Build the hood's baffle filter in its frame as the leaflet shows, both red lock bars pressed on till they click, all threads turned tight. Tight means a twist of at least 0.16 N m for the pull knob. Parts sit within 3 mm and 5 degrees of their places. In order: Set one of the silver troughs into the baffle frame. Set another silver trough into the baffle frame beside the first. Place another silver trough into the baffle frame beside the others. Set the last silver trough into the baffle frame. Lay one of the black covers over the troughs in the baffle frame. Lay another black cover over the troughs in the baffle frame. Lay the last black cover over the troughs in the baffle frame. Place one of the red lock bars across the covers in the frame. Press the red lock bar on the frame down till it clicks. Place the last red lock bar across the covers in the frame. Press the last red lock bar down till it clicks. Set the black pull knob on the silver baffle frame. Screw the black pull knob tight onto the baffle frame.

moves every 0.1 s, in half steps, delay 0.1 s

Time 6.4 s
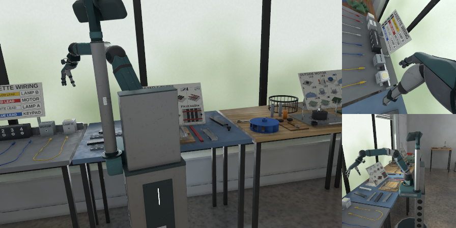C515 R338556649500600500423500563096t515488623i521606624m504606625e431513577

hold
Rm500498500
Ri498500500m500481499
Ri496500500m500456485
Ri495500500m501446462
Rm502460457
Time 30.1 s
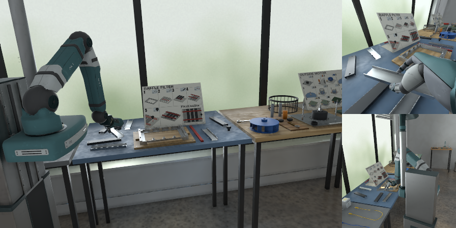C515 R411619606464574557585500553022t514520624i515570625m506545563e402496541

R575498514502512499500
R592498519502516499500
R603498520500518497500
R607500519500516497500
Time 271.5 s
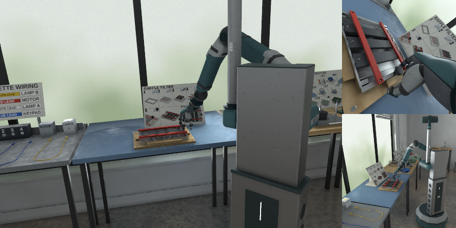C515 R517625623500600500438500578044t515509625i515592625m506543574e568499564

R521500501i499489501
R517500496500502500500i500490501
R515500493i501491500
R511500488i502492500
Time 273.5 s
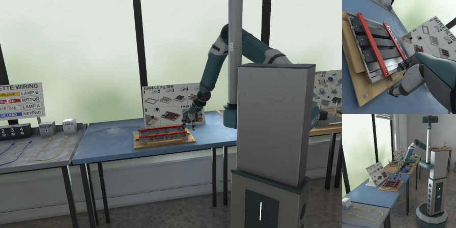C515 R518625616499600500436499577037t515509625i517579626m506543574e568497562

R481502505i499519498
R483502508499498498500i498519498
R486502511i498518498
R491500515500500500500
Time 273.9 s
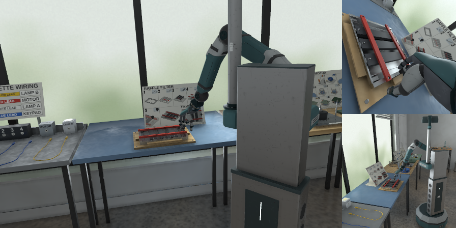C515 R515625616500600500435500576045t515509625i517595625m506543574e567498562

R496500514i497504499
R499500511i498493501
R499500511500502500500i499487502
R502498512i500487502
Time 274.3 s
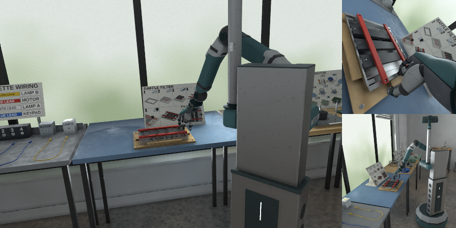C515 R514625619500600500435500576045t515509625i515594625m506543574e567499563

R507500512500502500500i500488501
R512500511500502500500i500489500
R513500510500504500500i499489500
R516502510
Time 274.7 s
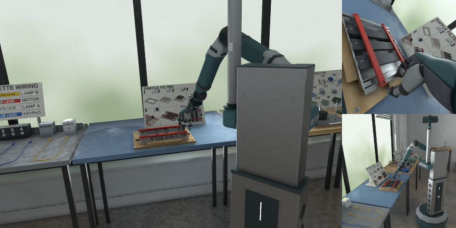C515 R514625621500600501436499577042t515509625i517588625m506543574e567499563

R519502508i498489500
R521500507500504500500i498488500
R522502505i498487500
R522502502499504498500i499485499
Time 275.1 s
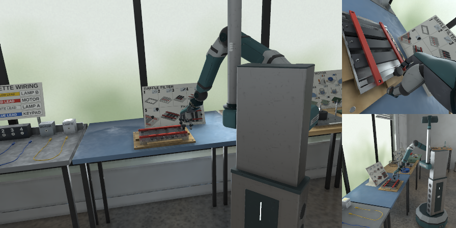C515 R516625623499600501437499578043t515509625i514589625m506543574e568499564

R520500499i500485499
R516500495i502486499
R514500492500502500500
R512500490
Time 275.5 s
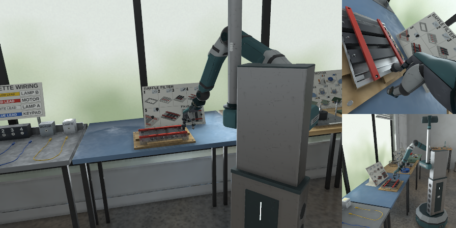C515 R520625623500600500439500579038t515509625i513579624m506543574e570499565

R508500488i502494501
R504500489i501501501
R502502486i501503501
R499500486500498500500i502503501
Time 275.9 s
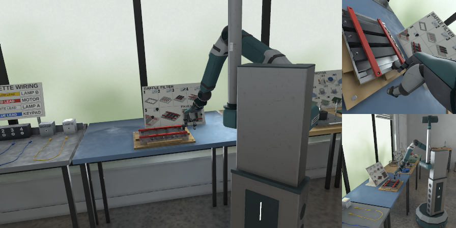C515 R521625621499600500439499579037t515509625i514578625m506543574e570498564

R495500484i502503500
R490500485500496500500i502504500
R489500486i502504500
R486500486i503505500
